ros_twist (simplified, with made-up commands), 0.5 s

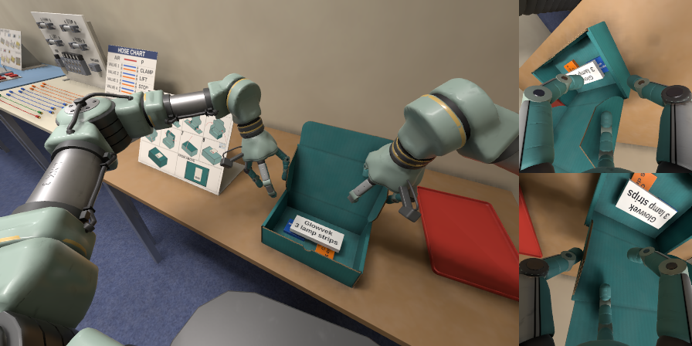R 514 -89 1008, 38 8 -92, 20 96 16, 66, tips 0 -42 146, 36 21 147, -35 20 147. L 507 142 959, -6 -37 -93, 15 92 -38, 66, tips 0 41 147, 35 -21 147, -36 -19 147. Base. Head 20 40. Camera 106 30 1349, 71 26 -65, 35 -94 0

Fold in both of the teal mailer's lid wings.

right_twist: {linear: {x: 0.001, y: 0.002, z: -0.001}, angular: {x: 0.01, y: 0.00, z: -0.01}}
right_gripper: {position: 0.067}
right_thumb: {thumb_x: 0.000, thumb_y: 0.002, thumb_z: 0.001}
right_index: {index_x: 0.000, index_y: 0.000, index_z: 0.000}
right_middle: {middle_x: 0.000, middle_y: 0.002, middle_z: 0.000}
left_twist: {linear: {x: -0.039, y: 0.008, z: -0.091}, angular: {x: 0.26, y: -0.05, z: -0.01}}
left_gripper: {position: 0.066}
left_thumb: {thumb_x: 0.000, thumb_y: 0.000, thumb_z: 0.000}
left_index: {index_x: 0.000, index_y: 0.000, index_z: 0.000}
left_middle: {middle_x: 0.002, middle_y: -0.003, middle_z: 0.000}
cmd_vel: {linear: {x: 0.000, y: 0.000}, angular: {z: 0.000}}
head: {pan: 0.00, tilt: 0.00}
